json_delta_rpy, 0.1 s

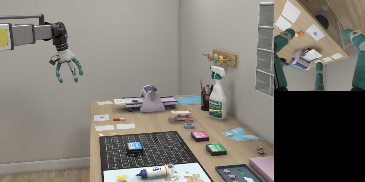R 743 -326 243, 9 -23 -97, 95 31 2, 107, tips 0 -63 147, 53 31 147, -53 31 147. Camera -968 -439 548, 97 -12 -22, -13 -99 -3

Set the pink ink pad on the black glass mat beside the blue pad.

{"arm": {"position": {"x": -11.0, "y": -18.8, "z": 1.3}, "rotation": {"roll": -0.5, "pitch": -2.1, "yaw": -6.6}, "grip": 0.79}}
